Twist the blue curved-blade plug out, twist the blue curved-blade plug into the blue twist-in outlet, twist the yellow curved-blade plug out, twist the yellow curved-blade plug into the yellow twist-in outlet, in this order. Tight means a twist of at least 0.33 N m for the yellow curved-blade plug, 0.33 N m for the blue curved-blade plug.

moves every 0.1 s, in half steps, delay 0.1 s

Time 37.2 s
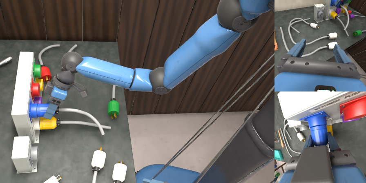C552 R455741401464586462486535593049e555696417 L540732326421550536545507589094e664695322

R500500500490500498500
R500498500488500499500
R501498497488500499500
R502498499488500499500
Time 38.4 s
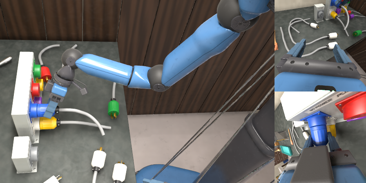C552 R455741400467579449487550586049e554695420 L540732326421550536545507589094e664695322

R507500501500500500500
R502500499502500499500
R500500500
hold
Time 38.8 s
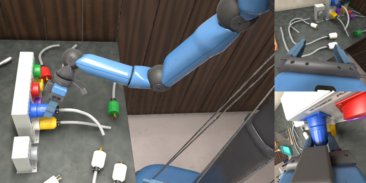C552 R455741400466579449487550586049e554695420 L540732326421550536545507589094e664695322

hold
hold
R500500500502500499513
hold
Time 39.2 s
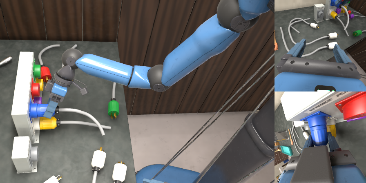C552 R455741400466579449487550586049e554695420 L540732326421550536545507589094e664695322

hold
hold
hold
hold
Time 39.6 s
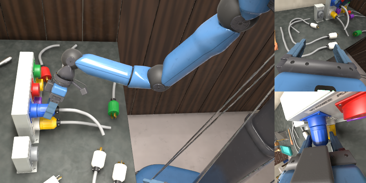C552 R455741400467580450488549586062e554695420 L540732326421550536545507589094e664695322

R505488506
R514468520
R519458526507500501500
R520460524518500500500
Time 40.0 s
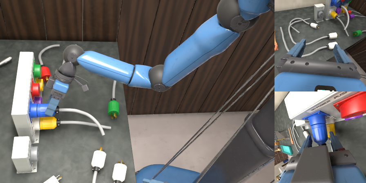C552 R457737403466580451488548587062e555695420 L540732326421550536545507589094e664695322

R517472512529500500500
R510488498535500499500
R507498490538500500500
R507500490538500500500
